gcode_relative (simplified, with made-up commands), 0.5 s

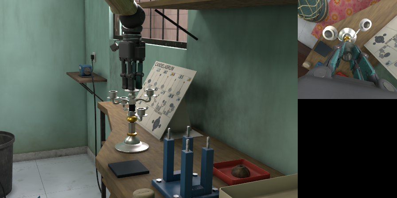R 754 55 1055, 0 0 -100, 93 38 0, 25. Camera 282 -1122 1259, 41 89 -20, 91 -41 1

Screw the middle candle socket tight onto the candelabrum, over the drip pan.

G91 G1 X0.1 Y0.2 Z0.7 A0.0 B0.0 C0.4 S44.1
